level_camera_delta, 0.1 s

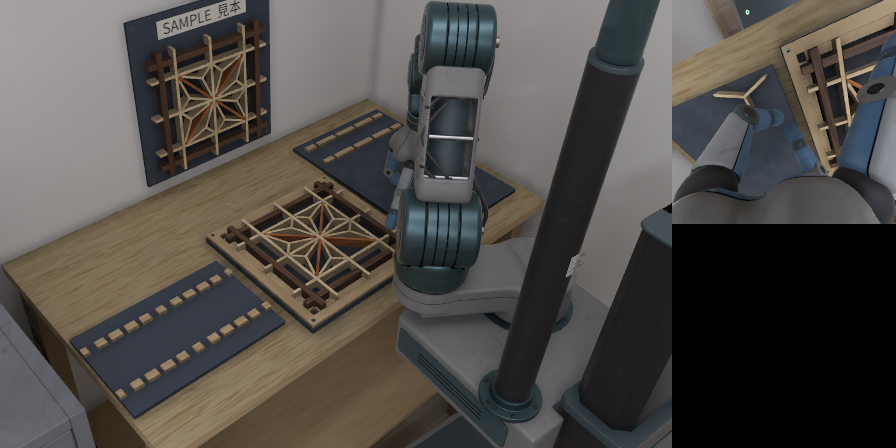R 189 878 1150, 0 100 0, -92 0 40, 8, tips 0 -14 157, 129 0 133, 0 14 157, -126 0 136. Base. Camera 1759, 3 64 77, 100 -5 0

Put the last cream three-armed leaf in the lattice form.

R528500504500533500501t500500500i500500500m500499500r500500500 B500500500
